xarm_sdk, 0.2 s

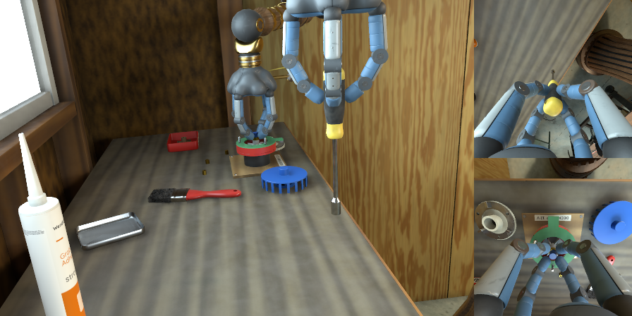R 625 -315 1043, 0 1 -100, 78 63 1, 22, tips 0 -21 178, 21 0 178, 0 21 178, -21 0 178. L 617 249 1250, 0 0 -100, -38 -92 0, 26, tips 0 23 177, 22 0 178, 1 -23 178, -21 0 177. Base. Camera 863 868 1383, -14 -94 -32, -98 18 -9
right.set_servo_cartesian([625.0, -314.7, 1042.9, 179.7, -0.2, 129.1])
right.set_gripper_position(97)
right.move_thumb(0.0, -21.3, 178.0)
right.move_index(21.0, 0.2, 177.8)
right.move_middle(-0.2, 20.5, 177.9)
right.move_ring(-21.2, 0.1, 178.0)
left.set_servo_cartesian([617.5, 249.0, 1249.6, 180.0, -0.2, -22.6])
left.set_gripper_position(115)
left.move_thumb(0.0, 23.4, 177.3)
left.move_index(21.9, 0.1, 177.7)
left.move_middle(0.5, -22.6, 177.7)
left.move_ring(-21.4, 0.0, 177.4)
base.move(0.0, 0.0, 0.0)

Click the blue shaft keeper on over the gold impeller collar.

right.set_servo_cartesian([625.0, -314.5, 1043.3, 179.7, -0.1, 129.1])
right.set_gripper_position(99)
right.move_thumb(0.0, -19.4, 178.7)
right.move_index(20.1, 0.2, 178.4)
right.move_middle(-0.2, 20.0, 178.8)
right.move_ring(-20.1, 0.1, 178.7)
left.set_servo_cartesian([617.2, 249.4, 1249.8, 180.0, -0.2, -22.6])
left.set_gripper_position(50)
left.move_thumb(2.0, 7.4, 168.3)
left.move_index(4.0, -2.9, 168.7)
left.move_middle(2.4, 0.4, 163.7)
left.move_ring(-6.4, 1.0, 169.4)
base.move(-0.1, 0.1, 0.0)
